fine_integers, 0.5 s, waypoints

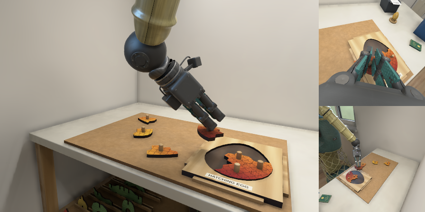R 773 -173 116, 53 -52 -67, -70 -71 -1, 11. Camera 287 -280 256, 86 45 -23, 47 -88 3
77293,-17341,11634,24258,-10026,10838,1055

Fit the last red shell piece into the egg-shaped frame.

74453,-19976,7720,23244,-11341,10364,0
